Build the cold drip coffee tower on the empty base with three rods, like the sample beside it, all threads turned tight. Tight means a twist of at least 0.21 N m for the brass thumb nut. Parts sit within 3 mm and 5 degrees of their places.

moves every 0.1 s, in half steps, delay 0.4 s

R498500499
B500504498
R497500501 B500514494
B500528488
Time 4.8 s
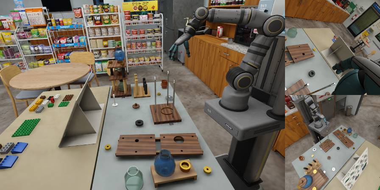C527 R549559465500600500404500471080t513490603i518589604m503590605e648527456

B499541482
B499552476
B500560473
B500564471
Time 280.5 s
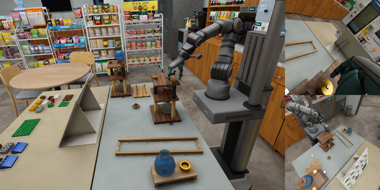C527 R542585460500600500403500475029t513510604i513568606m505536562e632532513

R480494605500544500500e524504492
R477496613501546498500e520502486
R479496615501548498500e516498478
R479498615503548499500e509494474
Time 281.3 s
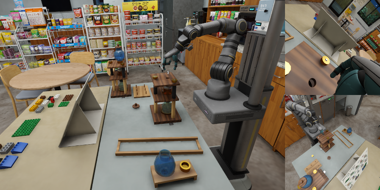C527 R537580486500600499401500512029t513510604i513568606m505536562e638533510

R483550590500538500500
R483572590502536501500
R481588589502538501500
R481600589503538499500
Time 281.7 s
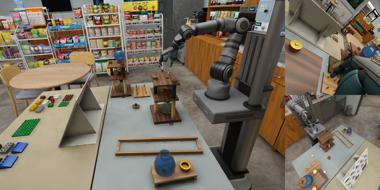C527 R534582503500600499407500536029t513510604i513568606m505536562e637531505

R484606588500538500500
R485610586500536500500
R486616582500534500500
R487620574502530501500
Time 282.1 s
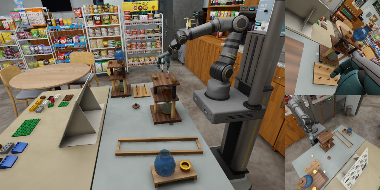C527 R532593518500600499417500555029t513510604i513568606m505536562e629527499

R487624567502528501500
R488626559502524501500
R489622549500520500500
R491610537500514500500
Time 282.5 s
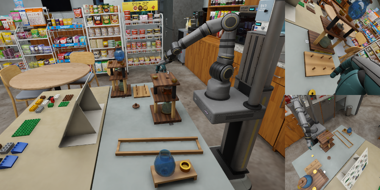C527 R529611531500600499429501571029t513510604i513568606m505536562e609524490

R494592528500510500500
R496570518502508501500
R498550512
hold
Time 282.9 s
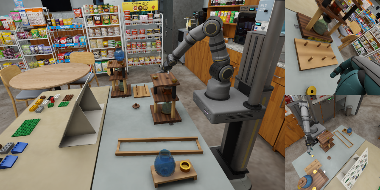C527 R528631541501600500440501580029t513510604i513568606m505536562e585530485

R499512504
hold
hold
hold
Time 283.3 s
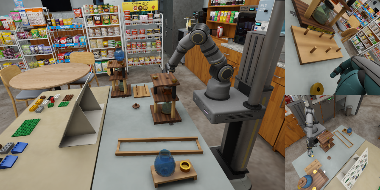C527 R527643544500600500443500582029t513510604i513568606m505536562e574537482

R500518500t500501501i500499500
R500536500t500507500i500494499
R499548502t500502500i500498500
R497544501497498501500t500507499i500494499
R499530502t500498500i500502500
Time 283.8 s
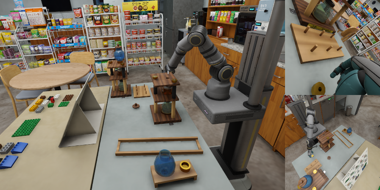C527 R527644544500600500443500582029t513510604i513568606m505536562e574538482

hold
R500504500500500500500
hold
R500500500
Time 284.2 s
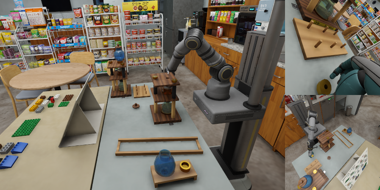C527 R527650544500600500443500582022t513515604i513563605m505536562e568543482

hold
Rt500505500i500495500
hold
Rt500505500
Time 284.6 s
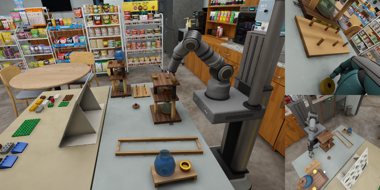C527 R527652544500600499443500582026t513513604i513566605m505536562e567544481

Rt500504500i500496500
Rt500504500i500496500
Rt500504500i500496500
Rt500504500i500496500
Rt500502500i500498500
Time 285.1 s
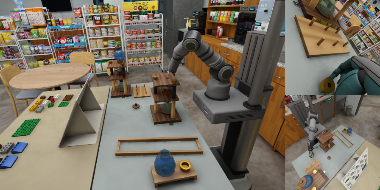C527 R527652544500600499443500582019t513517604i513562605m505536562e567544481

Rt500506499i500494499m500500499
Rt501510498i501490498m500500497
R500488500t501510497
R500466500t501512497i502488497m500500497
R499432496500498500500i501489497m501500497
R503402486500496500500
R505380479500492500500m500500497
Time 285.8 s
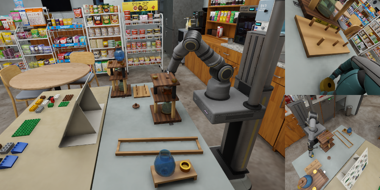C527 R527652544500600499443500582014t513520605i513558605m505536560e567543481

R506368470500488500500
R509374469500488500500
R508390471500488500500m500500498
R509410467500488500500
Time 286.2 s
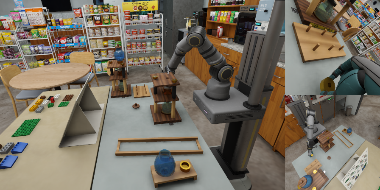C527 R527641543500600500442500581013t513521604i513558605m506536557e580533483

R508424460498484499500
R511426445498480499500m500501499
R514416429498472499500
R519406416500468500500
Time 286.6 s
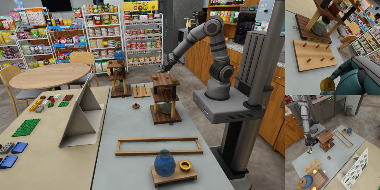C527 R528621538499600500436500577014t513521604i513558605m505537554e601525488

R522396408500464500500
R523394404500464500500e605532556
R522394402501462498500e584536555
R521402405499464497500
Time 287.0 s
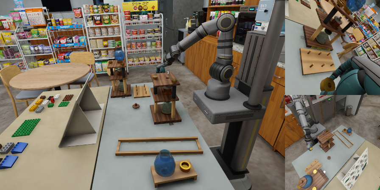C527 R530608529500600499428500569014t513521604i513558605m505537553e621525495

R517414415499466497500
R516436425498470499500
R513466433498472499500
R512490441498478499500
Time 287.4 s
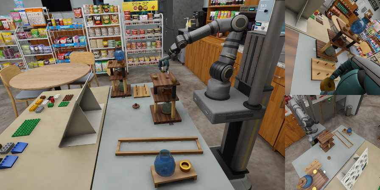C527 R534591514499600500415499553014t513521604i513558605m505537553e636530503

R508506452498482499500
R506512466500488500500
R503510480500492500500
R499504491
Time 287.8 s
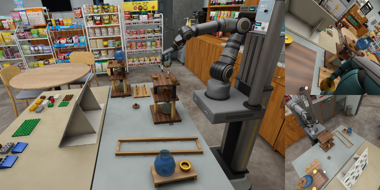C527 R537581501500600500407500538014t513521604i513558605m505537553e640533507

hold
hold
hold
hold
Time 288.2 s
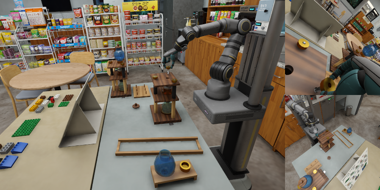C527 R538583496500600500405500531014t513521604i513558605m505537553e641534508

R499500502498500499500
R499502502497500501500
R497506501
R497510501
R497512501
R497512501
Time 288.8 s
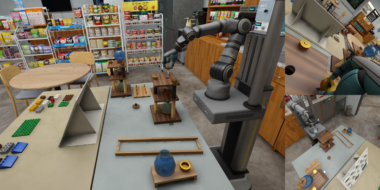C527 R538583496500600499405500531014t513521604i513558605m505537553e641534508

R497512501
R497512501
R499512502
R500512500
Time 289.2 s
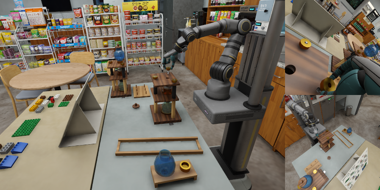C527 R538584496499600498405500531014t513521604i513558605m505537553e641534508

R498512499
R498512499
hold
Rt500511498
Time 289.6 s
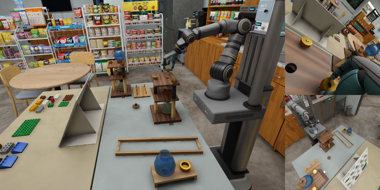C527 R538586496499600498405500531014t513521604i513558605m505537553e641533508

hold
hold
Rt500505499i501494499
Rt500500499i500499500
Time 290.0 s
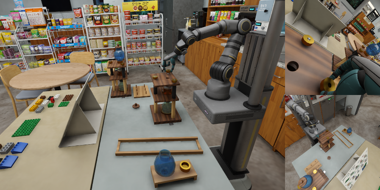C527 R538588496499600498405500531014t513521604i513558605m505537553e641533507

Rt500499500i500501500
Rt500498500i500502500
Rt500498500i500502500
Rt500497500i500503500
R497502501t500492500i500508500m500499503
Rm500500505
Rm500500505
Rm500500505
Rm500500504
Rm500500504
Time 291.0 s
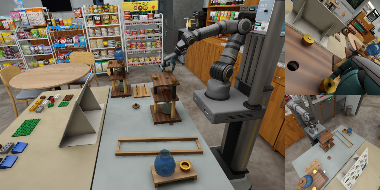C527 R538588496499600498405500531021t512516604i512563605m505537554e641533507

R490498503501498498500
R474498508503496499500
R465498503503494499500e466484501
R465498492503492499500
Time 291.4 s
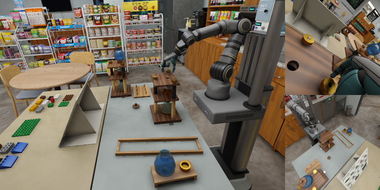C527 R538588496499600498405500531029t512511604i512568605m505537560e641533507

R470498483503490499500t501501500
R470500483500490500500t501505500
R472500490500490500500t502507500
R471500503499492502500t501509500
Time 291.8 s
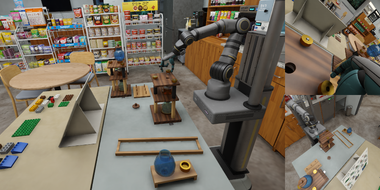C527 R536588496500600499404500529031t512509604i512568605m505537562e638532507

R478500515500492500500t500510500
R483500526500490500500t498511500
R492500533500490500500t496510500
R502502537500490500500t492509500
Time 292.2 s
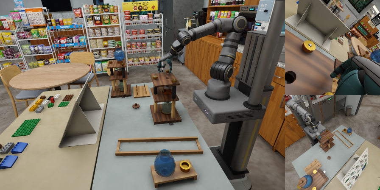C527 R531588494500600500403500524036t514504604i512568605m505537562e632529507

R513502534500490500500
R520504526500490500500t487498500
R525504513500490500500t488492500
R526504499500490500500t491488500
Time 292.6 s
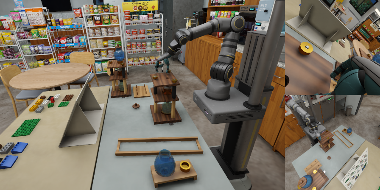C527 R528588496500600500402500519025t522515604i512568605m505537562e631530508

R522502486500490500500t495486500
R517502474500490500500t499487500
R508500467500490500500t502489500
R498500463501490498500t505493501
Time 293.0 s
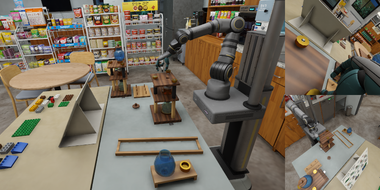C527 R531588500500600499401500515017t511522603i512568605m505537562e634532510

R489500464501490498500t508496501
R480500472500492500500t510500501
R474500483500492500500t510504501
R472500496500492500500t507507501
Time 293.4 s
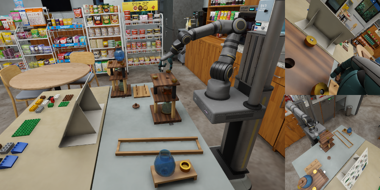C527 R534588497500600500400500508033t504507603i512568605m505537562e636533512

R473500510500490500500t504509501
R478500520500490500500t502510501
R486500529499490502500t498511500e493510521
R494500536500490500500t495510500e501514526
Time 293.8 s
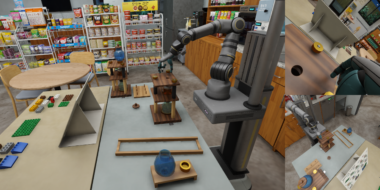C527 R532588492500600500400500503039t513501604i512568605m505537562e633532512

R504502537500490500500t493508500
R511502534500490500500t488505500
R519502526500490500500t485498501
R526504511502490501500t484491501
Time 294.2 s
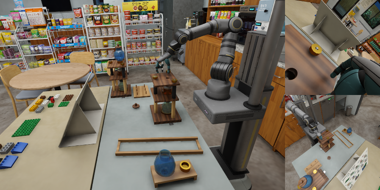C527 R529588494500600500400500498032t525508604i512568605m505537562e631532514

R529504495502490501500t483484501
R526504480500490500500t486480501
R519504469500490500500t492478501
R509502463501490498500t499481500
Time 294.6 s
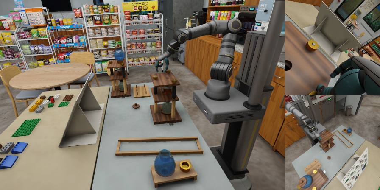C527 R530588498500600499400500493013t520527602i512568605m505537562e633535517

R498502463501490498500t504488500
R488500468500490500500t508494501
R479500480500492500500t509499501
R473500493500492500500t510504502
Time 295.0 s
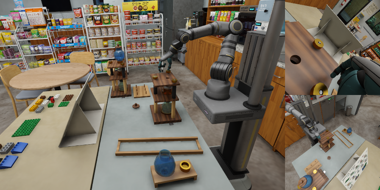C527 R534588496500600500401500488030t500509603i512568605m505537562e636536518

R471502503500492500500t509507501
R473502516498490499500t506510501
R478502526500490500500t502513501
R486502533500490500500t497515500e493514527
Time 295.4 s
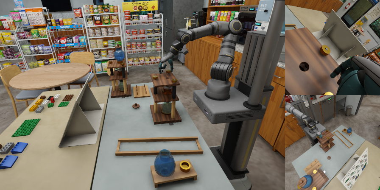C527 R533588491500600500401500483041t506498603i512568605m505537562e634536518

R494502536499490502500t494516500
R503502535499490502500t489516500
R510502531499490502500t484513501
R517502523502488501500t479508501
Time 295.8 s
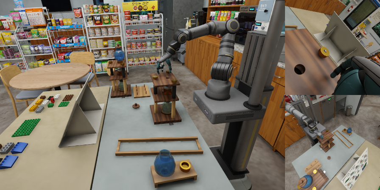C527 R530588492501600500403501478040t525499604i512568605m505537562e629535520

R521502512502488501500t475501502
R523502500502488501500t473494502
R521502488500488500500t472486502
R517502483501488498500t473479502
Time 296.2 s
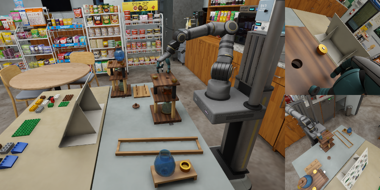C527 R530588495500600499404500474021t534519602i512568605m505537562e631538523

R510502478501488498500t472473501
R503502480501488498500t476467500
R510500489t480463499
R531500502t485461498
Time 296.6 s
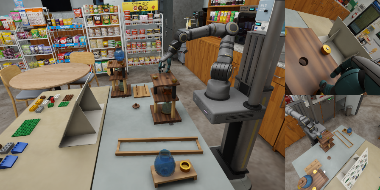C527 R533589493500600500405499469006t519534600i512568605m505537562e633540525

R543500523500498500500t491460497
R541500546t495456497
R529500555t498451498
R523500548t497446499
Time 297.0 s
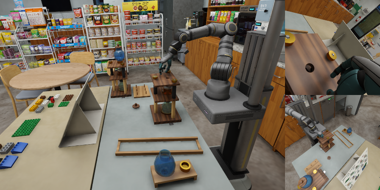C527 R533589489500600500407500463012t502528601i512568605m505537562e632540525

Rt494443500
Rt491442500
Rt490443501
hold
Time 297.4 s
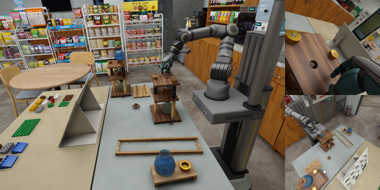C527 R536589492499600499408499461000t510542599i512568605m505537562e636543527

R521502520t490443501
R512500513t488443501e497502503
R502500505t491443502
R494500500t489444501
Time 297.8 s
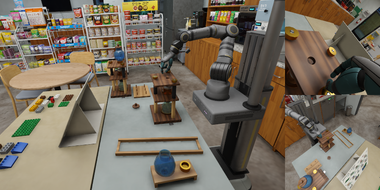C527 R536589493499600500408499462000t516544598i512568605m505537562e636543527

R487500495t490444500
R491494497t492447499
R496486501t496452498
R504478506t494458497
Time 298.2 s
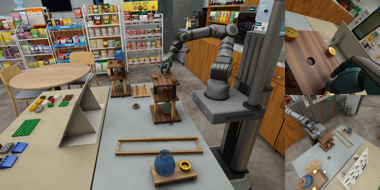C527 R534588492499600500408499462001t514539600i512568605m505537562e634542527

R513470511t494462497
R521472520t491468496
R522482529t489487496
R523492525501500498500t500511502
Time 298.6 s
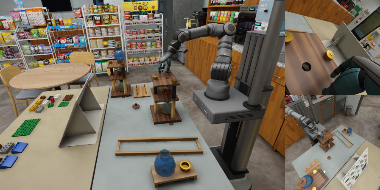C527 R532587490500600500407500462018t516522604i512568605m505537562e631540526

R526496524t503517503
R527498524
R528500523t501509501
R523506519501500498500t502504501
